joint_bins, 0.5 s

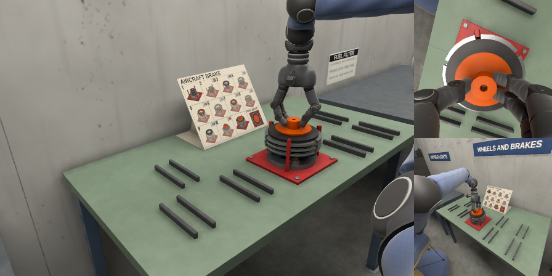R joints 30 136 -24 121 -80 40 114, 335 -682 145, -1 0 -100, 98 -20 -1, 30, tips 0 -27 176, 15 25 177, -15 26 178. Torso joints 304. Base. Camera 244 291 513, 34 -85 -41, -94 -35 -4

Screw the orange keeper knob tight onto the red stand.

129 128 128 128 128 127 129 63 128 110 134 128 141 131 128 145 132 128 128 128 128
